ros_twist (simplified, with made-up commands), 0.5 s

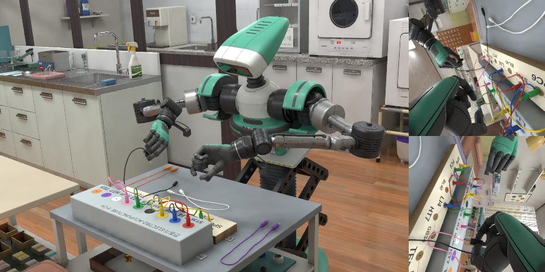R 598 -105 171, 71 -29 -65, 43 90 7, 0, tips 15 36 106, 19 56 107, 7 46 62, -10 43 56, -22 42 51. L 621 137 164, 87 -23 -43, 25 97 0, 12, tips 17 -28 106, 17 -66 108, 6 -43 74, -10 -40 66, -22 -40 59. Base. Camera 1573 1043 676, -71 -64 -28, -66 75 -5

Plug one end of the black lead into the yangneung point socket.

right_twist: {linear: {x: 0.099, y: -0.006, z: -0.162}, angular: {x: -0.17, y: -0.48, z: 0.13}}
right_gripper: {position: 0.000}
right_thumb: {thumb_x: 0.000, thumb_y: 0.000, thumb_z: 0.000}
right_index: {index_x: 0.000, index_y: 0.000, index_z: 0.000}
right_middle: {middle_x: 0.000, middle_y: 0.000, middle_z: 0.000}
right_ring: {ring_x: 0.000, ring_y: 0.000, ring_z: 0.000}
right_little: {little_x: 0.000, little_y: 0.000, little_z: 0.000}
left_twist: {linear: {x: 0.000, y: 0.000, z: 0.000}, angular: {x: 0.00, y: 0.00, z: 0.00}}
left_gripper: {position: 0.012}
left_thumb: {thumb_x: 0.000, thumb_y: 0.000, thumb_z: 0.000}
left_index: {index_x: 0.000, index_y: 0.000, index_z: 0.000}
left_middle: {middle_x: 0.000, middle_y: 0.000, middle_z: 0.000}
left_ring: {ring_x: 0.000, ring_y: 0.000, ring_z: 0.000}
left_little: {little_x: 0.000, little_y: 0.000, little_z: 0.000}
cmd_vel: {linear: {x: 0.000, y: 0.000}, angular: {z: 0.000}}
